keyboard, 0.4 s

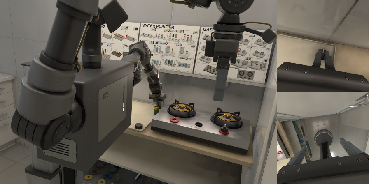R 206 152 541, 0 100 0, -34 0 -94, 110. L 185 594 1604, 25 84 48, 89 0 -45, 12. Base. Camera 631, 2 30 95, 100 -5 0

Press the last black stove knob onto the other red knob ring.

L> r11 s3 x12
